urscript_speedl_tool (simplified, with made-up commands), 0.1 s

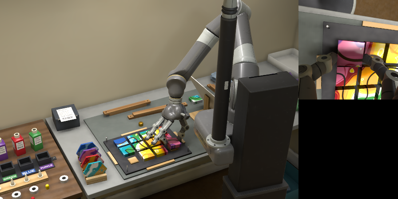R 102 1298 1756, -5 96 -27, -86 -18 -48, 51, tips 0 -35 175, 30 124 157, 0 40 179, -30 125 157. Base. Camera 1363, 0 52 85, 100 1 0

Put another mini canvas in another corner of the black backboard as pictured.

speedl(in_tool([-0.007, -0.006, 0.030, 0.00, 0.00, 0.00]), a=5)
rq_move(194)
set_thumb([0.000, 0.000, 0.000])
set_index([0.000, 0.000, 0.000])
set_middle([0.000, 0.000, 0.000])
set_ring([0.000, 0.000, 0.000])
set_base([0.000, 0.000, 0.00])
